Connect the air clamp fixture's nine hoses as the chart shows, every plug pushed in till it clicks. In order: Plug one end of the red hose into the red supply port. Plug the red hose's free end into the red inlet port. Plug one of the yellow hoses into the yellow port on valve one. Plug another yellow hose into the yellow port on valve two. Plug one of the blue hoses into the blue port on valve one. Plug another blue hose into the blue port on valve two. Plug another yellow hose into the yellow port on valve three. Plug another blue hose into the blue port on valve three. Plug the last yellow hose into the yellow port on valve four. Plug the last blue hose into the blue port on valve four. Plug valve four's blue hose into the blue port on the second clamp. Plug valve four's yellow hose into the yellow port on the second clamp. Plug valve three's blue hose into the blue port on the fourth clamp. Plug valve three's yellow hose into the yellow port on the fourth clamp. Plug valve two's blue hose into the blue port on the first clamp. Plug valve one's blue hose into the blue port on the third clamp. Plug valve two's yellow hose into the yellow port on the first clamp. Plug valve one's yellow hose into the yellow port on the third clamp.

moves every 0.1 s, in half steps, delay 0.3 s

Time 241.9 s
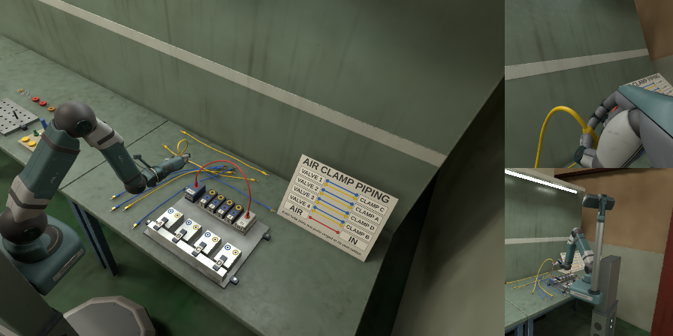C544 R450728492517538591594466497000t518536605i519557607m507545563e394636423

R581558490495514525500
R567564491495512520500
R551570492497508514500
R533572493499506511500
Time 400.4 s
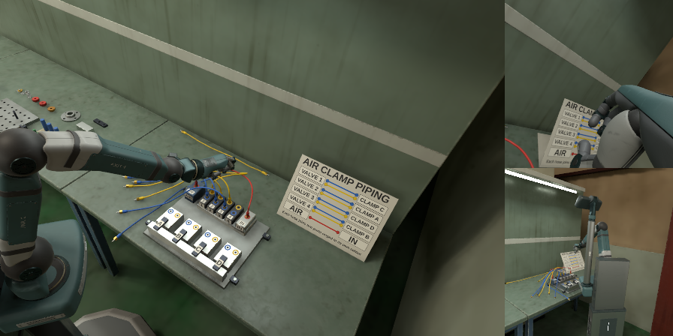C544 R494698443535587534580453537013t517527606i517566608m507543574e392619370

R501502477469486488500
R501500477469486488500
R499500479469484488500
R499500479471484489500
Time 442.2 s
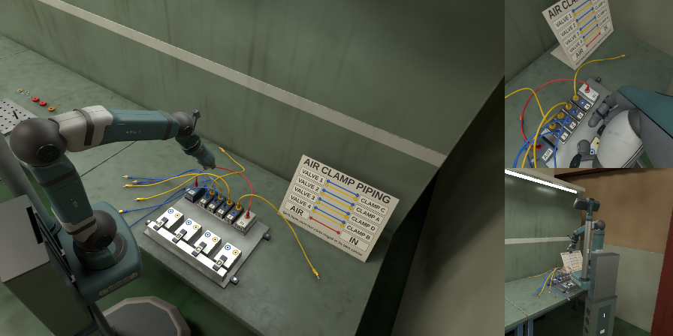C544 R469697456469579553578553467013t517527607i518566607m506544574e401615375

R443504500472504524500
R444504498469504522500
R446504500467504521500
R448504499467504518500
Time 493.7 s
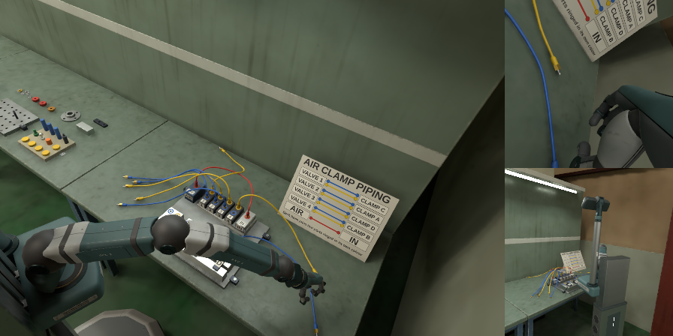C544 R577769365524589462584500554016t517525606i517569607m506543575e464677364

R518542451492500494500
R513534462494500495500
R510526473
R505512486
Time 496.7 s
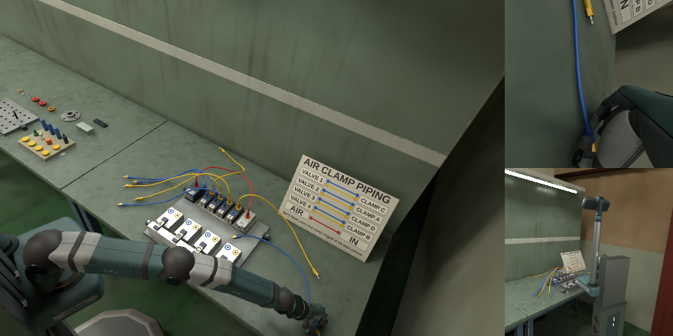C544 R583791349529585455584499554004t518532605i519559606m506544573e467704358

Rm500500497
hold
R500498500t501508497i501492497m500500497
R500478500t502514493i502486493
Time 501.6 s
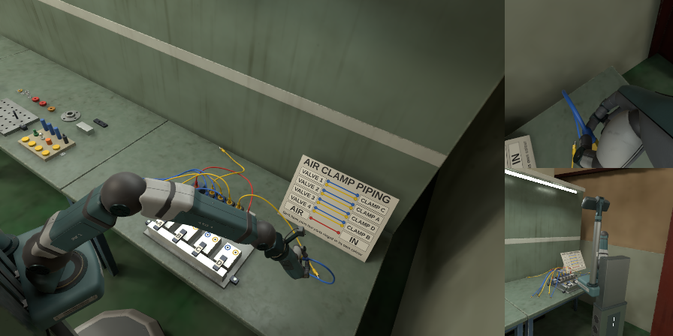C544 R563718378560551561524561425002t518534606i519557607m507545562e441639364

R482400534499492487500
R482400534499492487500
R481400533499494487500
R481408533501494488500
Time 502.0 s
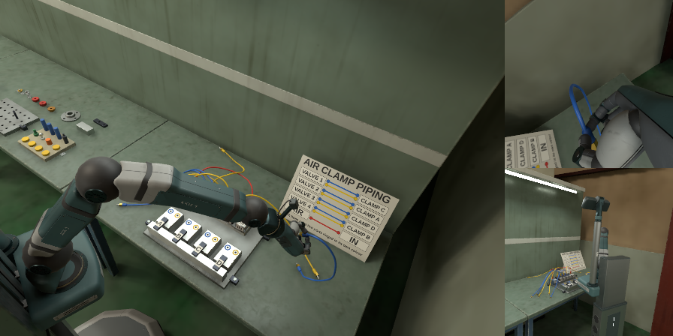C544 R559699384562546563532559426002t519534606i519557607m507545562e430630366

R483458533503496490500
R489514529505498494500
R497566515504500501500t501511494i502490494
R502594501502502504500t500509495i501492495
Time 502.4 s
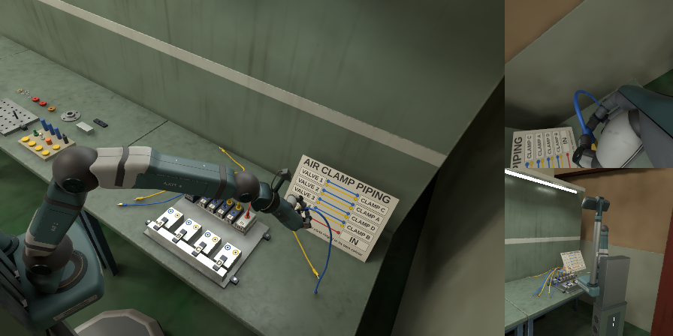C544 R554674392563540567542555428002t519534606i519557607m507545562e421624366

R500606500502502504500
R494606505502500504500
R480600520501496498500
R467592535499492494500
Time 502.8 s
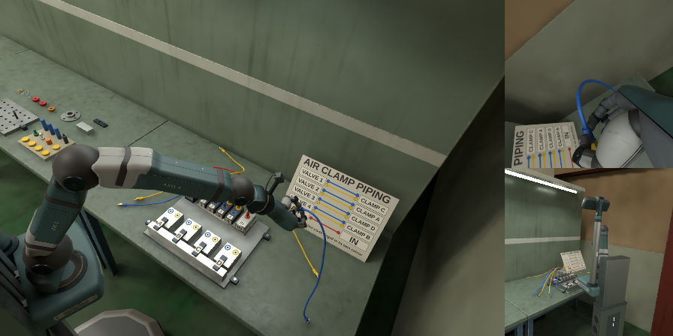C544 R553685395563537568543556429002t519534606i519557607m507545562e422625368

R452574552497486488500t501510495
R443558564496482482500t501509495
R435542571495478479500t501510495
R431532576494476478500t501512493i502490494
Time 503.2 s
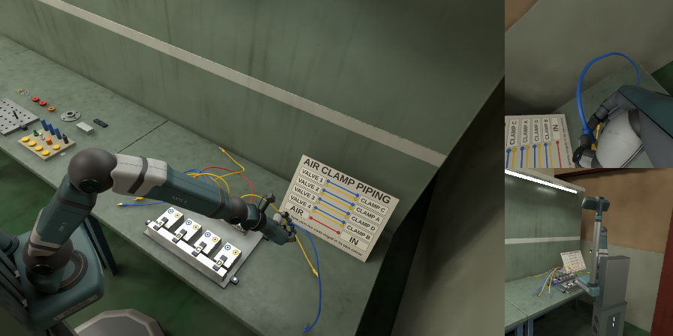C544 R549707399561537570545556431002t519534606i519557607m507545562e427628370

R431530581494476478500t501514492i503488493
R432530582497476478500t501516490i503486491
R437532583494476478500t501518489i503484490
R438534584489474477500t502520487i504483488
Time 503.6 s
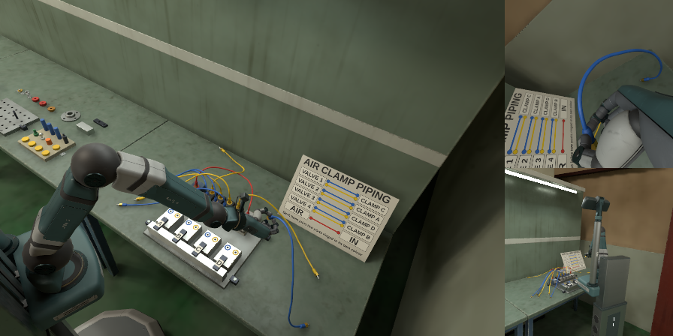C544 R535717414555531578563545437002t519534606i519557607m507545562e426629374

R442538582485472479500
R450540578483474483500
R457542575480474483500t501518489i503484490
R465544571477476483500t500516490i503486491
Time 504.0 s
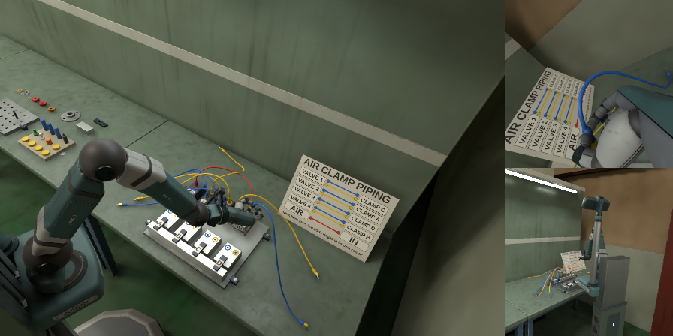C544 R521724432545527585580530449002t519534606i519556607m507545562e428631382

R469550566476476485500t500514492i503488493
R471558563478478486500t500512493i502489494
R476566552482482487500t499509495i501492496
R482572541487486491500i502492496
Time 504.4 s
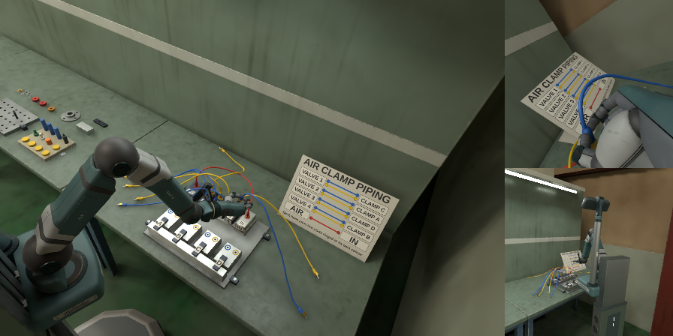C544 R511734447532535588592511462001t520535606i519556607m507545562e432637390

R487574528490490493500
R491572516494494495500t500508495
R494560508i501492496
R497546500
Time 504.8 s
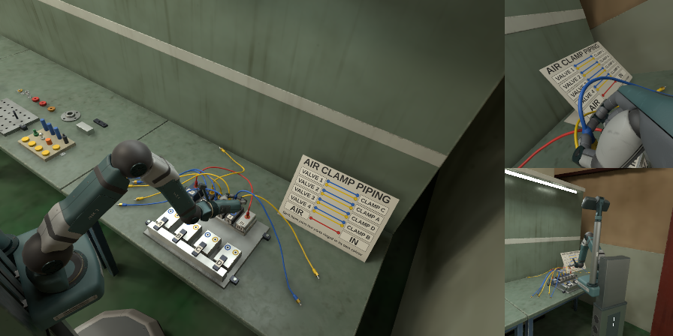C544 R506746458524544586596499474002t519534606i519557607m507545562e437647399

R498524499
R500508500
hold
hold
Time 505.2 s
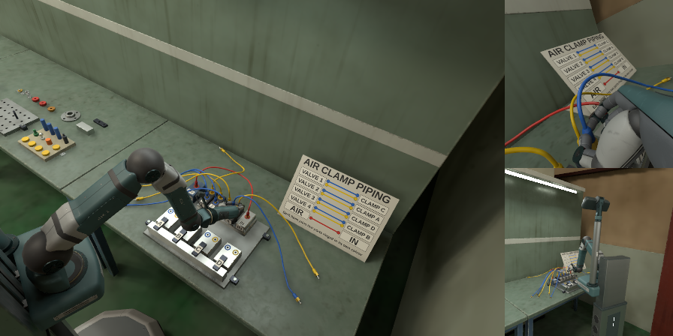C544 R505762461522547585597495478002t519534606i519557607m507545562e442658404

hold
hold
R501498498
hold
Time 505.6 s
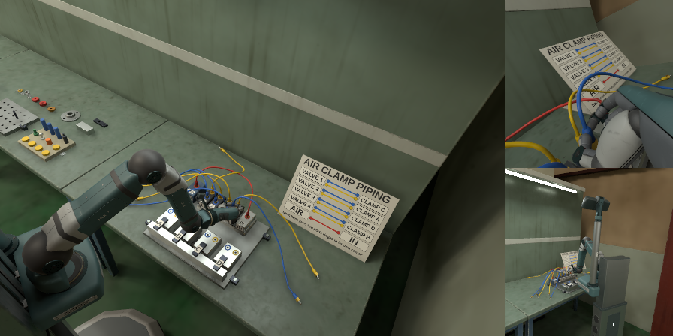C544 R505763461522547586597495478002t519534606i519557607m507545562e442659405

hold
hold
hold
hold
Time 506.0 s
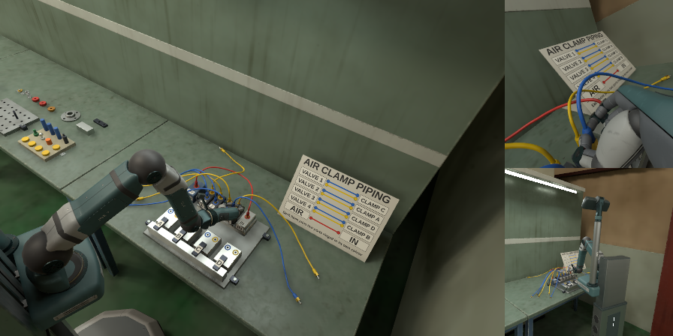C544 R505763461522547585597495477002t519534606i519557607m507545562e443659405

hold
hold
R506510499502500494500
R510520500503500490500
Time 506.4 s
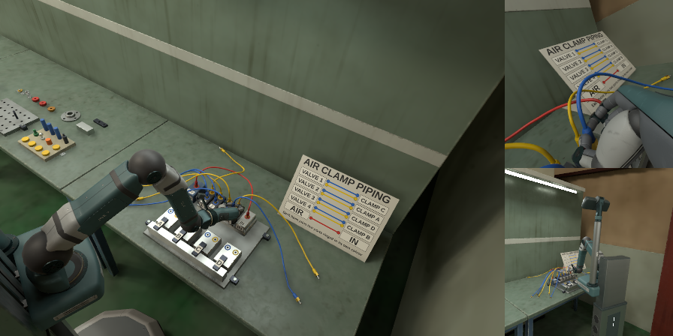C544 R505763461522547585597495477002t519534606i519557607m507545562e442659405

R510522500503500492500
R506516499502500494500
R503512500
R500512500
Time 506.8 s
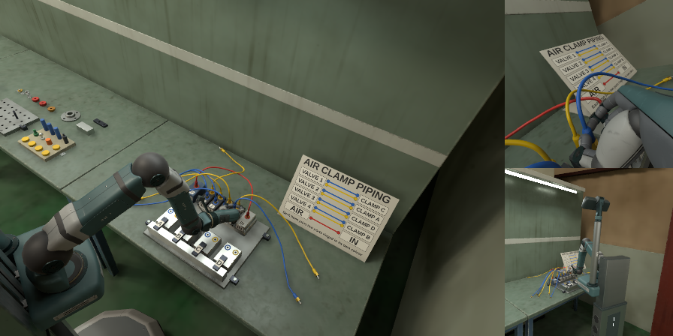C544 R506765461524545586597491477002t519534606i519557607m507545562e444662406

R497510498
R492510497t499511494i501490494
R492508497t499513493i502488493
Rt500515492i503487492
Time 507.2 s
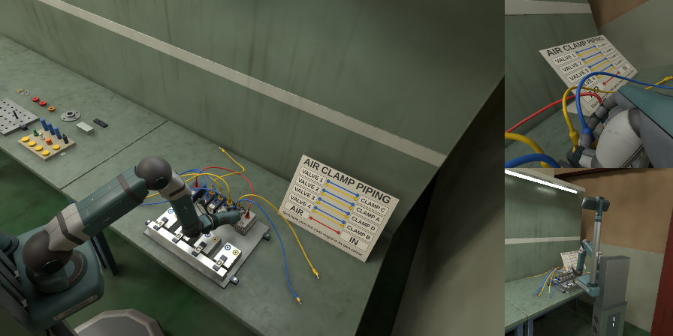C544 R507768461525544586597489477002t520534606i519557607m507545562e446666406

Rt500517490i503485490
Rt501519489i504483489
Rt501519488i504482488
hold
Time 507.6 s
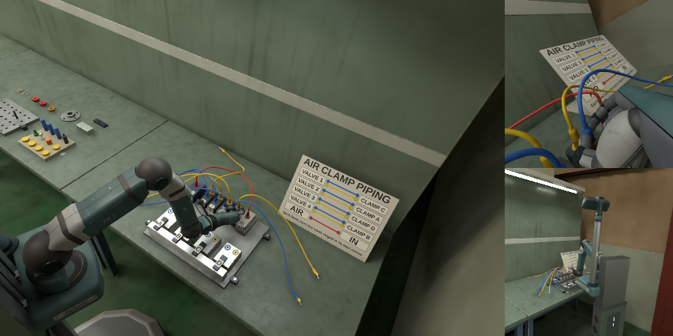C544 R506768461525543587597489477002t519535606i519557607m507545562e446666407

R498506499500500500500
R498508499498500496500
R496512499499498492500
R496516499497498490500
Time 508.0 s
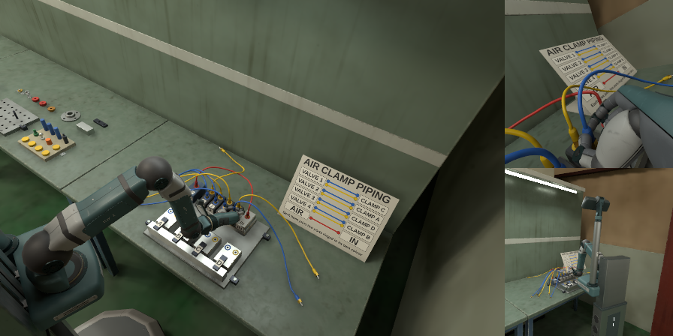C544 R506768461525543587597489477001t519535606i519557607m507545562e446666407

R498516499497498490500
R498518499497498490500
R498522499497498490500
R498524499498498493500
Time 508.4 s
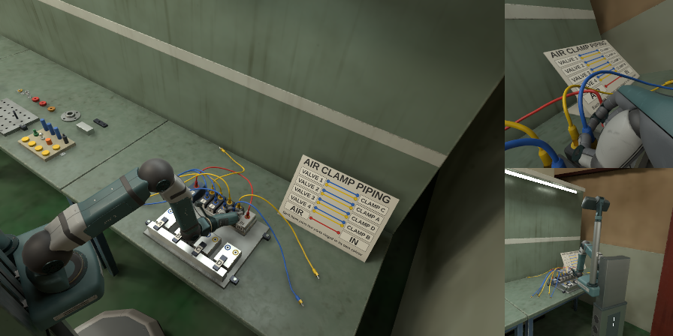C544 R506769461526543586596483479001t520535606i519557607m507545562e447669407

R497528498
R498526499
R498524499499500502500
hold
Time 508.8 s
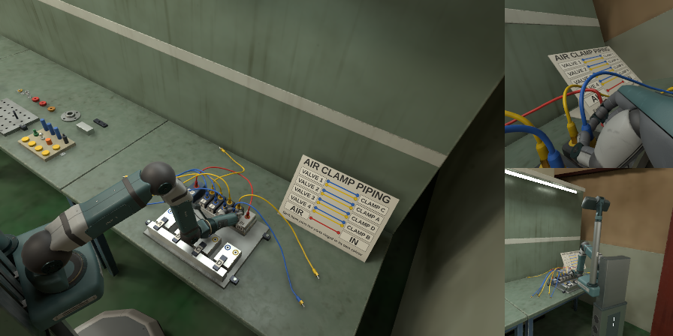C544 R506771460529542586595476480000t523536605i519557607m507545562e448673408

hold
hold
hold
hold
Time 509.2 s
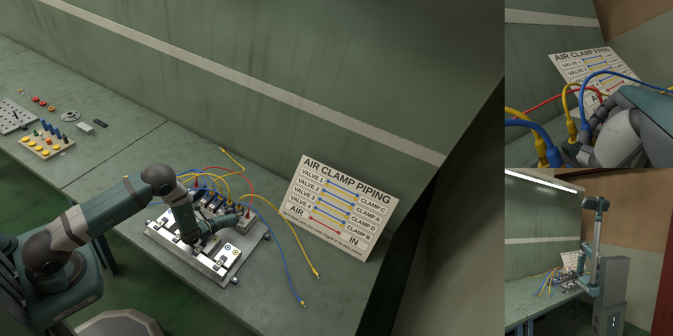C544 R506772460529542586595475480000t524536605i519557607m507545562e448674408

hold
hold
hold
hold
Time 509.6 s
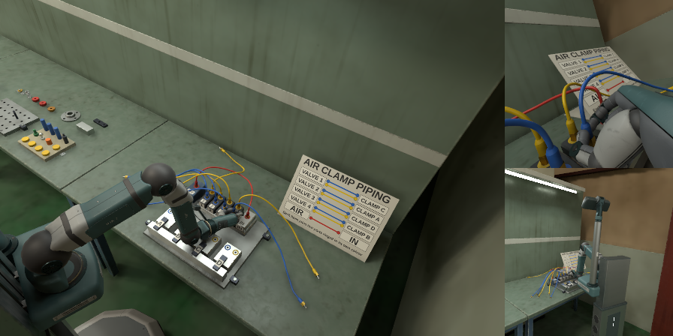C544 R506772460529542586595475480000t524536605i519557607m507545562e448674408

hold
hold
hold
hold
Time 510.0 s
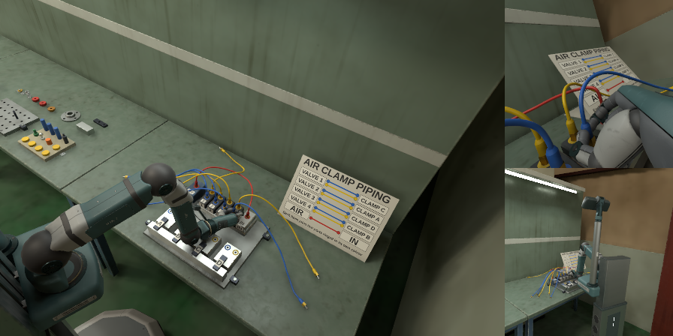C544 R506772460529542586595475480000t524536605i519557607m507545562e448674408

hold
hold
hold
hold
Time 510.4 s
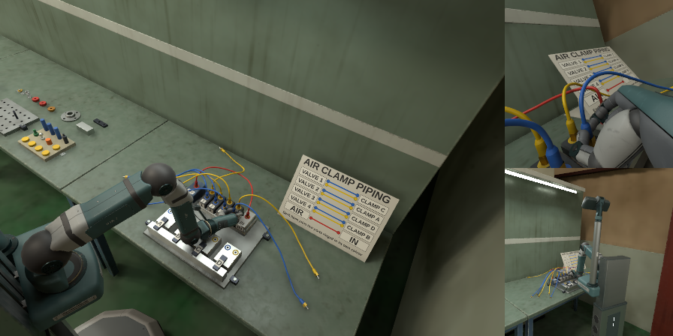C544 R506772460529542586595475480000t524536605i519557607m507545562e448674408

hold
hold
hold
hold
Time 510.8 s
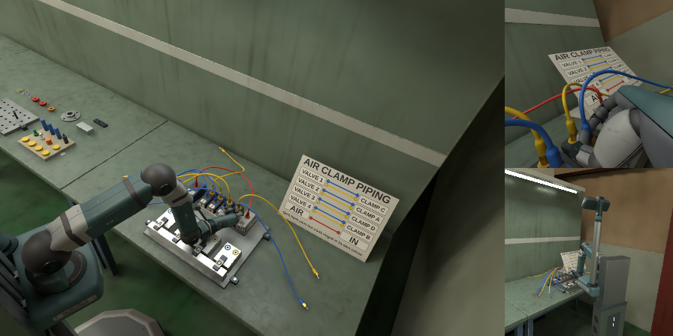C544 R506772460529542586595475480000t524536605i519557607m507545562e448674408

hold
R498512499t498509495i502491495
R498506499t500501500i500499500
R498504499t500498500i500502500
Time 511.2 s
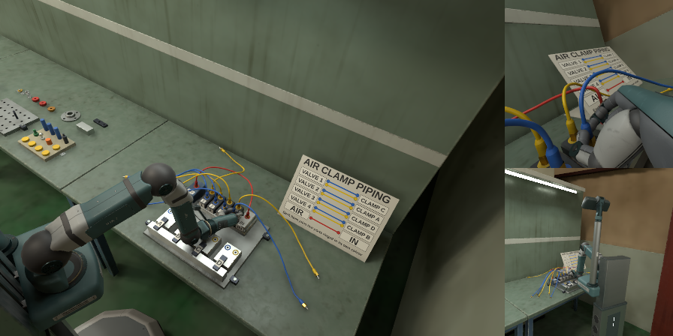C544 R506772460529542586595475480000t524536605i519557607m507545562e448674408

Rt500496500i499504500
Rt498492501i499508500m500499503
Rt496491502i498509500m500499506
Rt494495501i499506501
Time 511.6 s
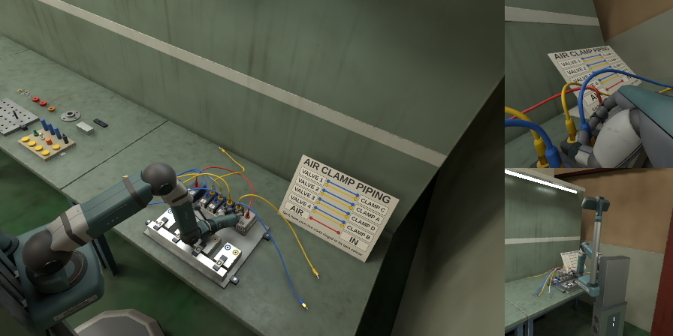C544 R506772460529543586595476480003t525534605i519559607m507545562e448673408

Rt495499500i500502500m500500506
Rm500500506
Rt497501500i500499500m500499505
Rt497501500
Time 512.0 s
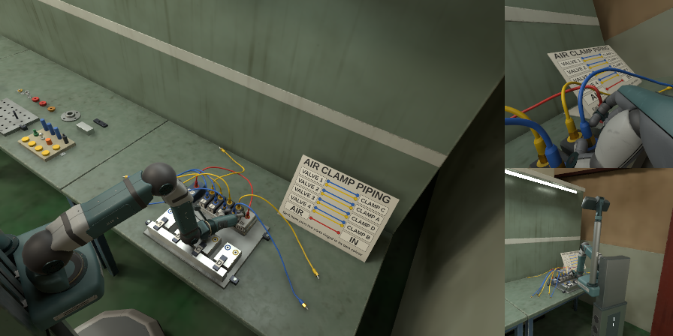C544 R506772460529542586595476480014t521526606i517567607m507544568e448674408

Rt496501500
Rm500500501
Rt496500500
Rt496500500
R498492493
R493474482500502497500t495500500
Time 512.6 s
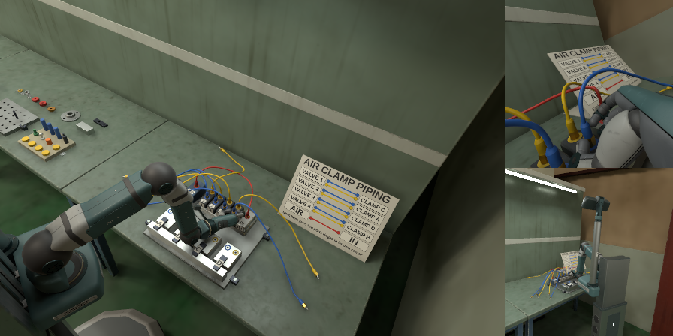C544 R506772460529542586595476480012t519527606i517566607m507543574e448673408

R492446477t497500500
R493420482500502500500t501500500
R495402486500502500500t503500500
R498394489
